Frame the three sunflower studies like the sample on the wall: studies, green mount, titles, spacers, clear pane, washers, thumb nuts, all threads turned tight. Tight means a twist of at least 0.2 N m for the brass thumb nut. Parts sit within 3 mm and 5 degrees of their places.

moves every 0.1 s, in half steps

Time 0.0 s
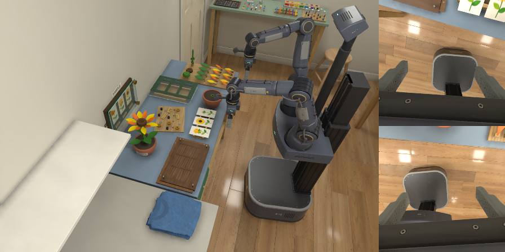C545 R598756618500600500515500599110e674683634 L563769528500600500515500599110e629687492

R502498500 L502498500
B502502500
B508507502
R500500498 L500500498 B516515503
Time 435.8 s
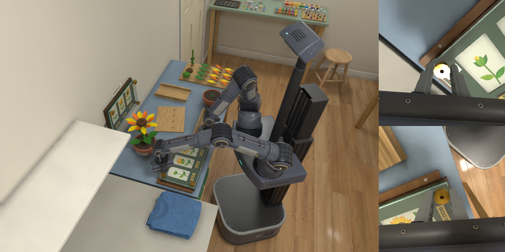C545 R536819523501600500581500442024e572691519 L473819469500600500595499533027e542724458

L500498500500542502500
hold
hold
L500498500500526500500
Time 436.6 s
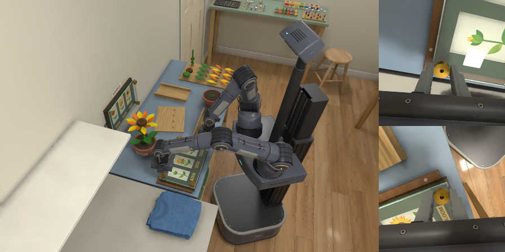C545 R536819523501600500581500442024e572691519 L473819468500600500597500476026e542725454

L500498502500518502500
L500498502
hold
L500498500500504500500
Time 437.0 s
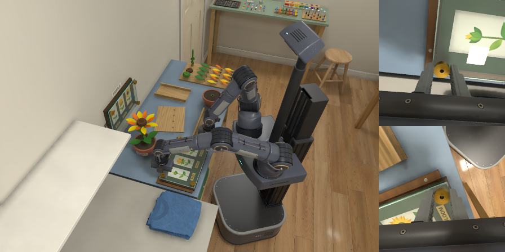C545 R536819523501600500581500442024e572691519 L473819468500600500596500472026e542725454

L500498500500526500500
L500498502500552500500
L500498502500566502500
L500498502500564502500
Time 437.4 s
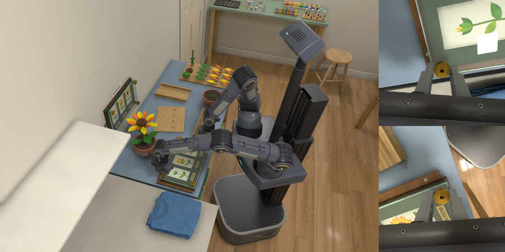C545 R536819523501600500581500442024e572691519 L473819468500600500580500440026e542726452

L500498502500540500500
L500498502
hold
hold
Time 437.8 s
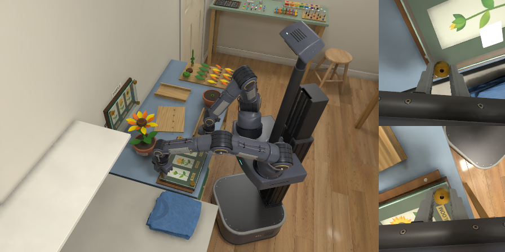C545 R536819523501600500581500442024e572691519 L473819468500600500572500431024e541726451

L500498502500516502500
L500498502500528502500
L500498502500524500500
hold
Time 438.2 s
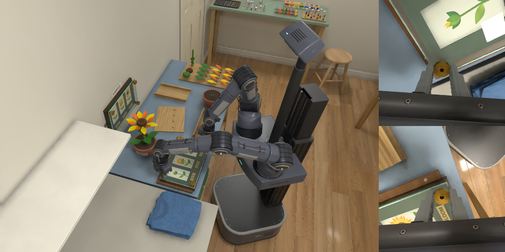C545 R536819523501600500581500442024e572691519 L473819468500600500562499422025e541727450

hold
R500500500500498502511 L502498502500502502510
hold
hold
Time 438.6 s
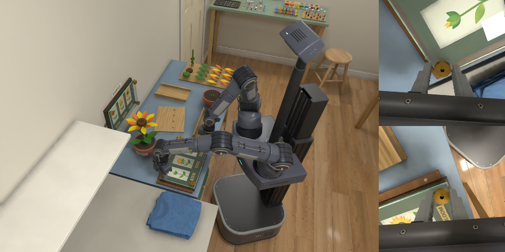C545 R536819523500600500581500442026e572691519 L473819469500600500562500421035e541726450

hold
R502500500500500500500
R502498502
R502494502 L502494500
